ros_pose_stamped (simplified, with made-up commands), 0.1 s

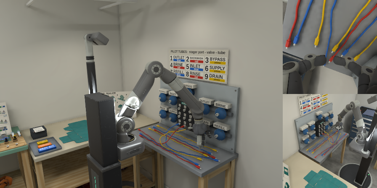R 541 -229 86, 11 -11 -99, 88 47 5, 15, tips 0 -20 157, 30 124 157, 0 18 160, -30 125 157. Base. Camera -611 -1155 810, 56 80 -23, 81 -58 -4
pose: {position: {x: 0.5413, y: -0.2288, z: 0.0860}, orientation: {x: 0.512, y: 0.855, z: -0.018, w: 0.077}}
gripper: {position: 0.0152}
thumb: {thumb_x: 0.0000, thumb_y: -0.0204, thumb_z: 0.1575}
index: {index_x: 0.0303, index_y: 0.1244, index_z: 0.1571}
middle: {middle_x: 0.0000, middle_y: 0.0181, middle_z: 0.1599}
ring: {ring_x: -0.0303, ring_y: 0.1252, ring_z: 0.1566}
base: {forward: 0.0000, left: 0.0000, turn_left: 0.000}

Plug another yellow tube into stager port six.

pose: {position: {x: 0.5339, y: -0.2299, z: 0.0708}, orientation: {x: 0.561, y: 0.824, z: -0.025, w: 0.082}}
gripper: {position: 0.0151}
thumb: {thumb_x: 0.0000, thumb_y: -0.0203, thumb_z: 0.1575}
index: {index_x: 0.0303, index_y: 0.1246, index_z: 0.1569}
middle: {middle_x: 0.0000, middle_y: 0.0188, middle_z: 0.1599}
ring: {ring_x: -0.0303, ring_y: 0.1245, ring_z: 0.1568}
base: {forward: 0.0001, left: 0.0000, turn_left: 0.000}
